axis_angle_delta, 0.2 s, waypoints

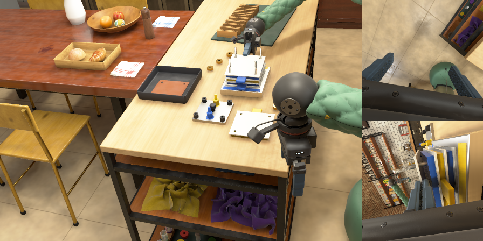R 689 -301 97, 34 93 -12, -4 -12 -99, 3. L 692 558 262, 0 0 -100, 0 -100 0, 110. Base. Camera 859 1207 927, 8 -80 -60, -99 0 -13

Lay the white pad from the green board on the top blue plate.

right position: 0.0 0.0 0.0; rotation: 0.88 -0.23 -0.42 0.1; gripper: 1.8
left position: 0.0 0.0 0.0
base: 0.0 0.0 0.0
